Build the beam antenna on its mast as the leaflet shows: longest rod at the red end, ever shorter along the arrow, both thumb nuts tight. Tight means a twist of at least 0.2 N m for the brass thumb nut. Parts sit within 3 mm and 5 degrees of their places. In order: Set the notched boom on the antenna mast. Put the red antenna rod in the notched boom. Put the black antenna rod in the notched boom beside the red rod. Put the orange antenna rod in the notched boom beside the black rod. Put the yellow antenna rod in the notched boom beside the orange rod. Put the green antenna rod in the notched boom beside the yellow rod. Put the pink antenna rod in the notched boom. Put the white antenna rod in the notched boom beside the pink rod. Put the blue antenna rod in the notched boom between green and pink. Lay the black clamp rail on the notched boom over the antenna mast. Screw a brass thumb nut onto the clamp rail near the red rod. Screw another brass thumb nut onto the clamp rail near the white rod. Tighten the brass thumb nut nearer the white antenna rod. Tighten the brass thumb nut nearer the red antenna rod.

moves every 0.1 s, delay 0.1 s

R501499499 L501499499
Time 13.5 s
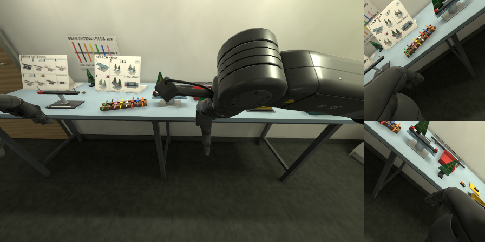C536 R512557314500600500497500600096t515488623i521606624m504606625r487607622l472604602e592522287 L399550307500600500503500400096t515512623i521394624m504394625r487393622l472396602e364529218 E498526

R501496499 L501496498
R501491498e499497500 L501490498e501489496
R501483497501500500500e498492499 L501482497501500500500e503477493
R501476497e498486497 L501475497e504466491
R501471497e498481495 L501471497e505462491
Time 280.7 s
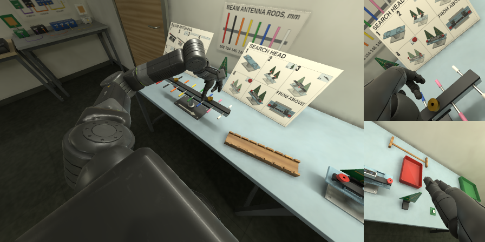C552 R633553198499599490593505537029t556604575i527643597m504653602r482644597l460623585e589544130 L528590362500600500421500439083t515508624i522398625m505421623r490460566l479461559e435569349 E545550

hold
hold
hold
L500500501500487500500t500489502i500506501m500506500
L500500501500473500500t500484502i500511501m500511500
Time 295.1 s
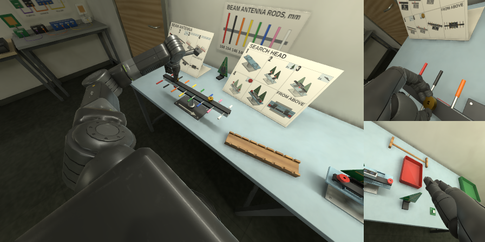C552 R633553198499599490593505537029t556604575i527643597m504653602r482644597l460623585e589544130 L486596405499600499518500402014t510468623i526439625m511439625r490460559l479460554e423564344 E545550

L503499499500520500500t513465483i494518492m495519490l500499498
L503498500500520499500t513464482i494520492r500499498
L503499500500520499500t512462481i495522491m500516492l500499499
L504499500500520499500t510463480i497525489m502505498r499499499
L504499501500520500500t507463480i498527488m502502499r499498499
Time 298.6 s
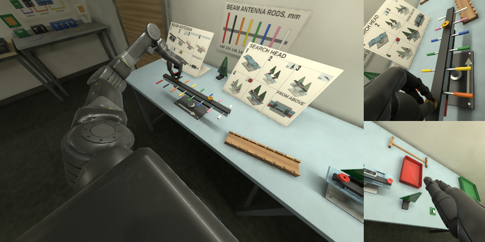C552 R633553198499599490593505537029t556604575i527643597m504653602r482644597l460623585e590544130 L486594405501600500401501515000t521461623i523442626m504464615r490457556l478458551e427563347 E545550

L502508498499508502500
L502508498499508502500m501499501
L502508498500508502500
L501508498499508502500
L501508498499508502500
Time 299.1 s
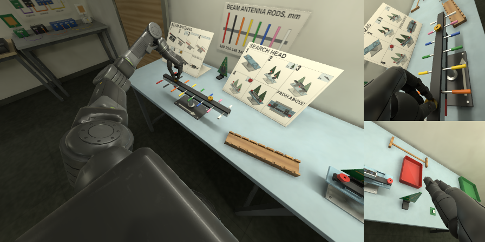C552 R633552198499599490593505537029t556604575i527643597m504653602r482644597l460623585e589544130 L486594405501600500404501526000t522461624i523442626m505463616r490457556l478458551e431563349 E545550

L501508498499508502500
L501508498500508501500
L501508498500508501500
L501508498499508502500
L501508498499508502500
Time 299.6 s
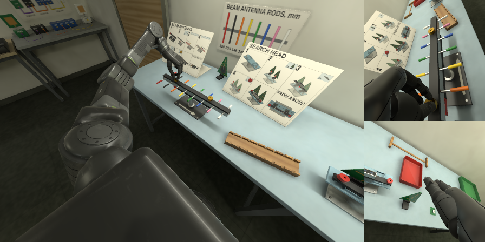C552 R633552198499599490593505537029t556604575i527643597m504653602r482644597l460623585e589544130 L486594405501600500407501536000t522461624i523442626m505463616r490457556l478458551e435563350 E545550

L501500501500499500500
hold
hold
L499501500t501477485m500501499
Lt502479486
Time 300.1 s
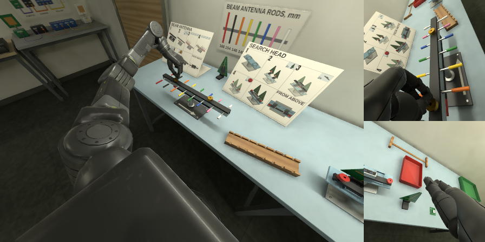C552 R633552198499599490593505537029t556604575i527643597m504653602r482644597l460623585e589544130 L487593405502600500407502536000t518447618i524443626m505462616r490457556l478458551e435563350 E545550

Lt502480487i495522489m500500499
L499500500t501493495i497512494m500490504r500501502l500501501
L499499500500495500500t499518504i499494499m500474508r500502506l501502505
L498499500500477500500t498535507i501484501m500470509
L499499500500459500500t497535507i502484501m501475507l500501503
L499499500499447500500t498522503i500487501m501485502r500500502l500500502
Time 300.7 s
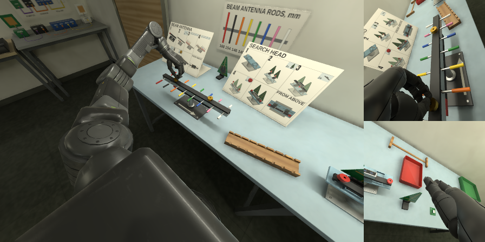C552 R633553198499599490593505537029t556604575i527643597m504653602r482644597l460623585e589544130 L486594405501600500404501527005t516460621i524438625m505441623r490459561l479460555e432563348 E545550

L500498499499445499500r500500502
L501498499500445499500r500500502l500500502
L502498499500447499500t501500501i500500499r500500502
L503499500500449499500i500501499r500500502l500500502
L502499501499448499500l501500501
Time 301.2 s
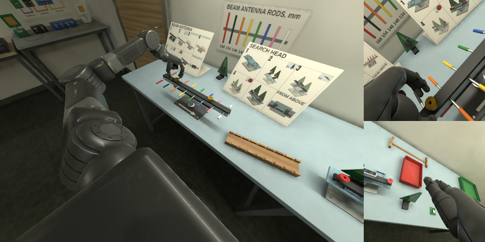C552 R633552198499599490593505537029t556604575i527643597m504653602r482644597l460623585e590544130 L486593405501600500417500444041t514482624i524425626m506426625r490459564l478460558e412556339 E545550

L502500501499447500500r500501501
L501499501500445500500r500501501l501501501e517511511
L501500501500444500500
L501499501500444500500
L502499500499458500500
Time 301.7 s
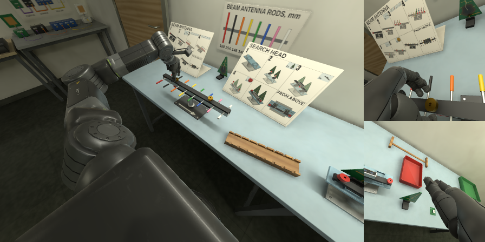C552 R633552198499599489593505537029t556604575i527643597m504653602r482644597l460623585e590544130 L486593405501600500488500401040t515481625i524426625m506426625r490460566l479461560e415558341 E545550

L501499500499477501500
hold
hold
L500500500500500500500
hold
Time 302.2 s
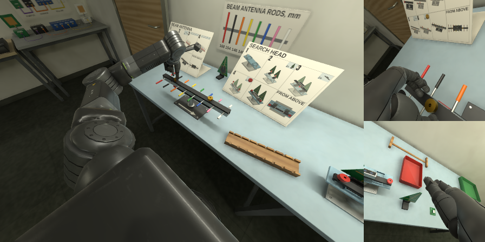C552 R633552198499599490593505537029t556604575i527643597m504653602r482644597l460623585e589544130 L486593405501600500526500403040t515481625i524426625m506426625r490460566l479461560e424563345 E545550

hold
L500505499500501501500
L500510498500502502500
L499509498
hold
